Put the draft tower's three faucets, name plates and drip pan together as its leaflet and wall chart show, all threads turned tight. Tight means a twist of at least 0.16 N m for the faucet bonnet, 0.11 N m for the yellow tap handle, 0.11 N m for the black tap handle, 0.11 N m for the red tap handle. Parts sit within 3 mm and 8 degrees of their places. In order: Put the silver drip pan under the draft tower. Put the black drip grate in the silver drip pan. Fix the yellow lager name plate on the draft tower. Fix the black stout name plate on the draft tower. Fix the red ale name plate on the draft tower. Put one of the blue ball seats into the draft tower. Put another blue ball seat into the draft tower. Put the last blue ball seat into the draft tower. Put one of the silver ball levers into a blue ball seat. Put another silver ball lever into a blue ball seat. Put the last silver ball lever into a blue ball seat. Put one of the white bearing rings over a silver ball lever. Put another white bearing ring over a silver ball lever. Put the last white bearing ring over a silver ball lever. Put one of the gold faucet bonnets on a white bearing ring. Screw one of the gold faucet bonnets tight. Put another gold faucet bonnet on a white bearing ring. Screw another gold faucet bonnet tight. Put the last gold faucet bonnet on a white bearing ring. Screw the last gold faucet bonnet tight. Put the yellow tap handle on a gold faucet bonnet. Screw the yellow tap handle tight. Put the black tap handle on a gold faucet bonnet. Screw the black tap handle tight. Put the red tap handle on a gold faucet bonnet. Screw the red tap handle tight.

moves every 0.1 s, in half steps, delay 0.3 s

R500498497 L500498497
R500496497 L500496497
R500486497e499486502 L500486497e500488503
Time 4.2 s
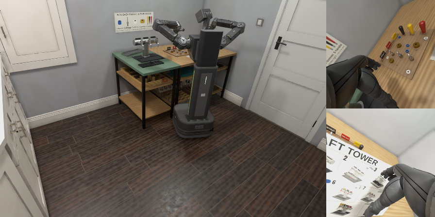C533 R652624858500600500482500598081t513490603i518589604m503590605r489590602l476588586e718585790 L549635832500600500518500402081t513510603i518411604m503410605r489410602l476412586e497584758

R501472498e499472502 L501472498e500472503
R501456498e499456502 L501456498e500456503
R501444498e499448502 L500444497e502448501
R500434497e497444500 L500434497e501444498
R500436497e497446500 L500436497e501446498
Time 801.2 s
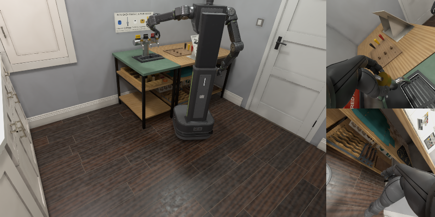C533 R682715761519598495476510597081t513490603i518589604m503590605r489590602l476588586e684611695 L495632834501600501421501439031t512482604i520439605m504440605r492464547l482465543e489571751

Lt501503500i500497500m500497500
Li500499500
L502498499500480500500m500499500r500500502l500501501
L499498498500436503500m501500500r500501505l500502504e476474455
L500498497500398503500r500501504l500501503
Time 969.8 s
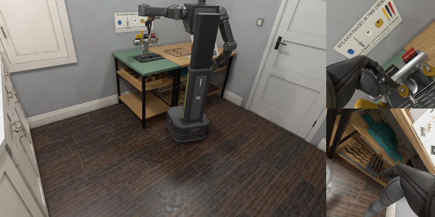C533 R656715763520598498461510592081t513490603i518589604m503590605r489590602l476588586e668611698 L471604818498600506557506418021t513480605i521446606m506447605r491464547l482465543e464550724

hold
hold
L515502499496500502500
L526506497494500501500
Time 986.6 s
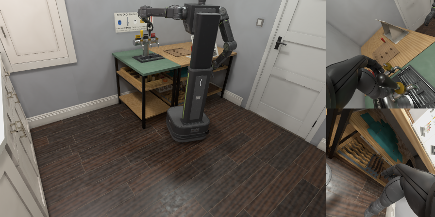C533 R656715763520598498461510592081t513490603i518589604m503590605r489590602l476588586e669611699 L474608818500600501421501439038t513486604i520436606m506436605r492466552l482467548e468554735

L503496496503376501500l500500501
L505494497504376500500r500500502l500500501
L507494501504378500500l501500501
L505496502504374500500e503482510
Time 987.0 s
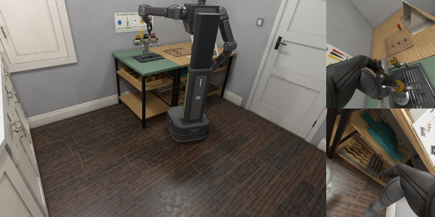C533 R656715763520598498461510592081t513490603i518589604m503590605r489590602l476588586e669611699 L473609818499600498458498409037t513485604i520436606m505436605r492466554l482467549e465551728

L502496504504368500500
L500494504505378502500
L501494502505418504500
hold
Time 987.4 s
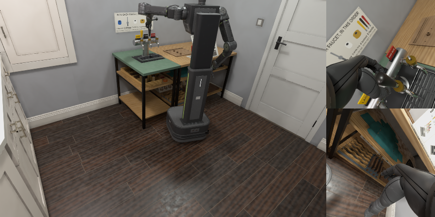C533 R656715763520598498461510592081t513490603i518589604m503590605r489590602l476588586e669611699 L474609818501600498529498404037t513485604i520436606m505436605r492466556l482467550e464547724

hold
hold
L501498497
Lt500498500i500503500m500502500
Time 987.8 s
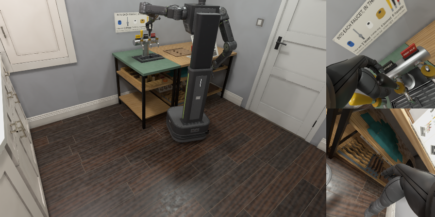C533 R657715763520598498461510592081t513490603i518589604m503590605r489590602l476588586e669611699 L473608819500600501568501426037t513485604i520436606m505436605r492466556l483467550e466546730

Lt500495500i500507500m500505500
L504498498m500505500
Lt500495500i500507500m500505500
Lt500496500i500507500m500505500
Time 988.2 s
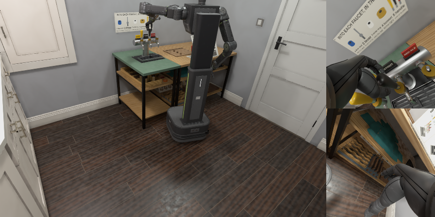C533 R656715763520598498461510592081t513490603i518589604m503590605r489590602l476588586e669611699 L473608818500600500568501427035t513485605i520437606m505437605r492466556l483467550e466546731

L503498496t500496500i499507499m500505500
L503498496500502500500t500501500i499502499m500503500
L504498498500536500500t500491498i499505498m500503499r500500499
L504500498499582498500t501481495i499509497m500505497r500500497l500500498
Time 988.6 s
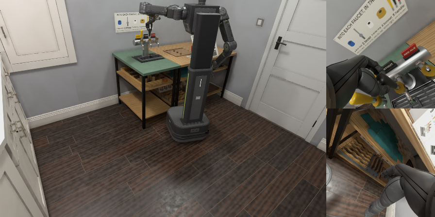C533 R656715763520598498461510592081t513490603i518589604m503590605r489590602l476588586e669611699 L474608818500600500568501426024t513481605i521445606m505443606r492466556l483467550e466546731

L501500497499614498500t502474492i498512497m499509496
L500498496500626500500t502476492i498512496e493498465
L499498498503626501500i498513496m500510496r500500498l501500498
L498498501504624500500m500510496r500500498
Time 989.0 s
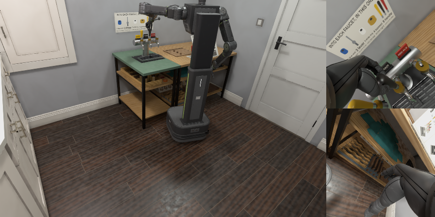C533 R657715763520598498461510592081t513490603i518589604m503590605r489590602l476588586e669611699 L474609818500600499546499411022t513480605i520446605m505445605r492466554l482467549e465547728

L496498502504624498500r499500498l500500498
L499498503504630498500r499500498l500500498
L504498503503624496500
L505496502504588495500r500499498l500499498
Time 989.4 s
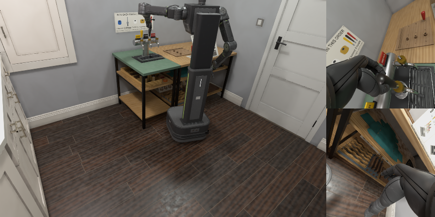C533 R657715763520598498461510592081t513490603i518589604m503590605r489590602l476588586e669611699 L474609818499600498475498403021t513479604i521446606m505445605r492466552l483467546e464547724

L507496501503546496500
hold
Lr500499498l500499499
hold
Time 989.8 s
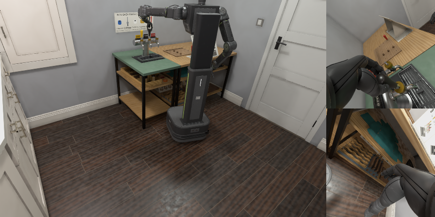C533 R656715763520598498461510592081t513490603i518589604m503590605r489590602l476588586e669611698 L473609819500600500423500436021t513479604i521446606m505445605r492466549l482467544e467552734

Lt501480494m500509497
Lt500491498i499506499m500504499r500500501
Lt500501500i500499500m500500499l500501501
Lm500499500
Lt500501500i500498500m500498500
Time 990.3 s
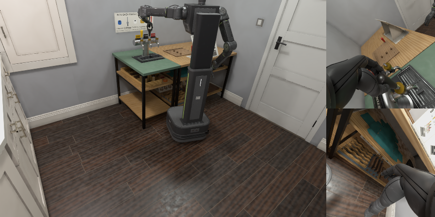C533 R656715763520598498461510592081t513490603i518589604m503590605r490590602l476588586e669611698 L474608818500600500421500439021t513479604i521446606m505444605r492465547l482465543e468553735

Lt500501500i500498500m500498500
Lt500503500i500496500m500496500
Lt500506500i499492500m500493500r500501502l501500503
Lt500504500i499493499m500495500r500501504
Li499496499r500501503
Ll500500501
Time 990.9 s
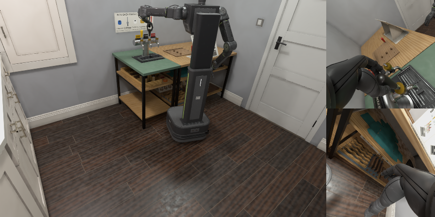C533 R656715763520598498461510592081t513490603i518589604m503590605r489590602l476588586e669611698 L474608819500600500421500439030t513483605i521441606m505440605r492465549l482466544e468553735

L501500497500468500500r500500502l500500501
L499500498499422503500l500500501e480478445
L500498496499388503500l500500501
L503496496503378501500r500500502l500500501
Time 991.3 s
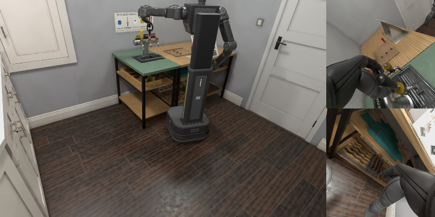C533 R656715763520598498461510592081t513490603i518589604m503590605r490590602l476588586e669611698 L474608819500600500421500439038t513486605i520436605m505436605r492466552l482467547e468553735

L505496497504380498500l500500501
L507496501505382497500l500500501
L505496502504382498500l500500501
L504494503504374500500
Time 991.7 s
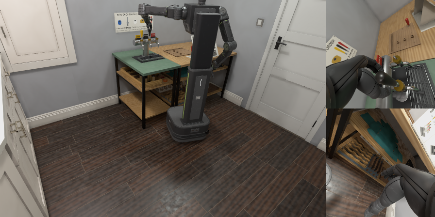C533 R656715763520598498461510592081t513490603i518589604m503590605r489590602l476588586e669611699 L473609818498600498471498404038t513486605i520435605m505436605r492466554l482467548e465549726

L501494502504372503500
L501494502505402504500
L501494502505444504500
hold
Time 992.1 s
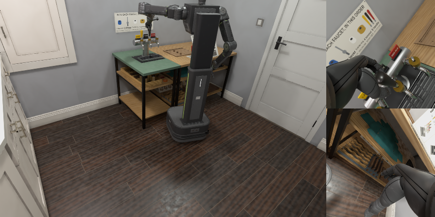C533 R656715763520598498461510592081t513490603i518589604m503590605r489590602l476588586e669611699 L474609818501600498540498408038t513486605i520435605m505436605r492466555l482467549e465546725

hold
L501498497498498501500
hold
hold
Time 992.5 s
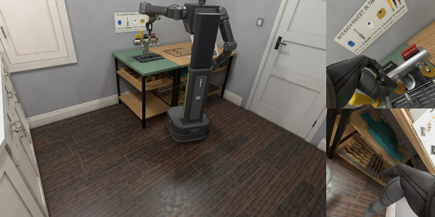C533 R657715763520598498461510592081t513490603i518589604m503590605r489590602l476588586e669611699 L473608819500600501568501427038t513486605i520435605m505436605r492466555l482467549e466547730

hold
L504500498t500495500i500504500m500505500l500501501
L504500500
Lt500495500i500505500m500505500
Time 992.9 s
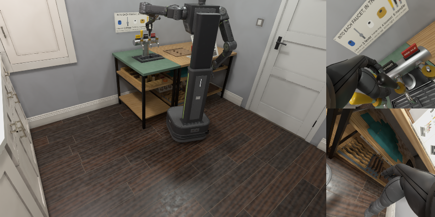C533 R656715763520598498461510592081t513490603i518589604m503590605r489590602l476588586e669611699 L473608819500600500568500427038t513486605i520435605m505436605r492466555l482467549e466547731

Lt500496500i500504500m500505500
Lt500496500i500504500m500505500
L503498496500508500500t500496500i500504500m500505500
L503498496500546500500t499500500i500504500m500500499
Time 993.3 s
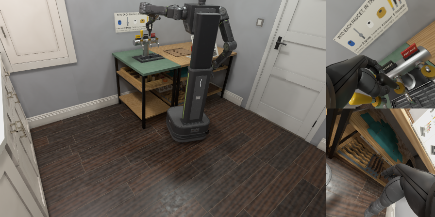C533 R656715763520598498461510592081t513490603i518589604m503590605r489590602l476588586e669611699 L474609819500600500568500427028t513481605i520440605m505441605r492466555l482468550e466547731

L503498496500590500500t500498499i500501500m500501499
L500500496500618500500t500489497i500503499m500505498l501500499
L499498494500626500500t501480495i499506498m500509497r500500498l501500498
L496496497502626499500t501476492i498511497m500512496
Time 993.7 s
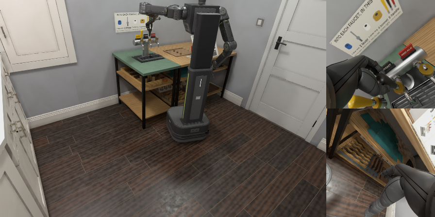C533 R657715763520598498461510592081t513490603i518589604m503590605r489590602l476588586e669611699 L474609819500600500558500418025t513481605i520444605m505443605r492466555l482468550e466547730

L497496499504624498500r500500497l501500498
L499496503504626498500t501478493l501500498
L501496502504632498500r500500498e518522563
L505496502504618495500r500500498l500500498
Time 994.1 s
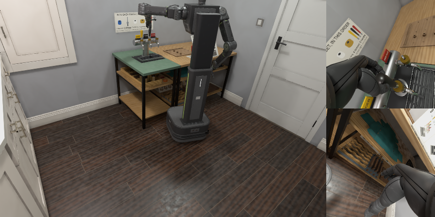C533 R656715763520598498461510592081t513490603i518589604m503590605r489590602l476588586e669611699 L474609818499600498489497401022t514478604i520443605m505444605r492466553l482468548e464548724

L507496501504578495500
L507496501503538496500t500478493r500500498l500500498
hold
Lr500500498l500499498
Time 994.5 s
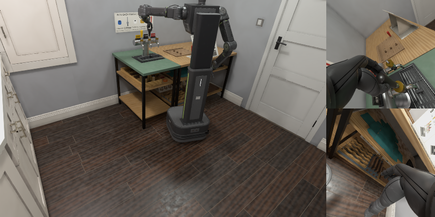C533 R656715763520598498461510592081t513490603i518589604m503590605r489590602l476588586e669611699 L473609818499600500427499432022t514478604i519444605m505444605r492466551l483467546e466551732

hold
Lt499483494i499509497m500510496
Lt500493499i500503499m500504499l500500501
Lt500501500i500499500m500499500r500500501
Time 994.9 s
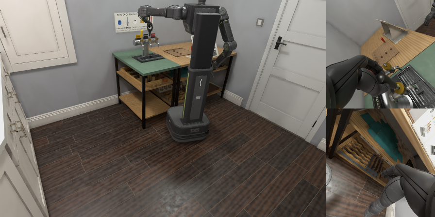C533 R656715763520598498461510592081t513490603i518589604m503590605r489590602l476588586e669611698 L474609818500600500421500439022t514478604i520443605m505444606r492466549l482467544e468553735

Lt500501500
Lt500501500i500498500m500498500l500501500
L501498497t500502500i500498500m500498500
Lt500504500i500495500m500494500r500500501l500500501
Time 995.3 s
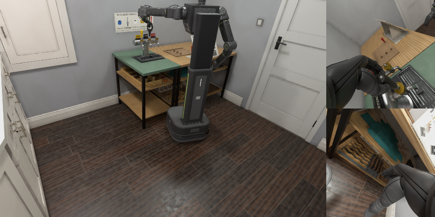C533 R656715763520598498461510592081t513490603i518589604m503590605r489590602l476588586e669611698 L474609819500600500421500439025t514480605i520442605m505443606r492466549l482467544e468553735

Lt499505500i500495500m500494500r500500503l500500502
Lr500500503l501500503
Lr500500503l501501502
Lr499499503l500500501
Lm500500499l500500502
